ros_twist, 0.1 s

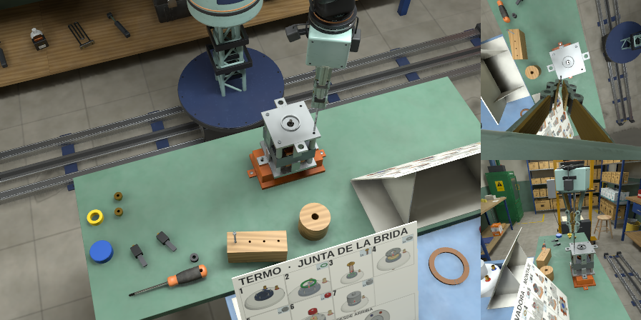R 852 -1 340, 0 0 -100, -90 44 0, 8. Base. Camera 1534 -377 1286, -52 14 -85, 30 95 -3

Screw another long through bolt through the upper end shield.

twist: {linear: {x: 0.000, y: 0.000, z: -0.027}, angular: {x: 0.00, y: 0.00, z: 0.00}}
gripper: {position: 0.000}
cmd_vel: {linear: {x: 0.000, y: 0.000}, angular: {z: 0.00}}
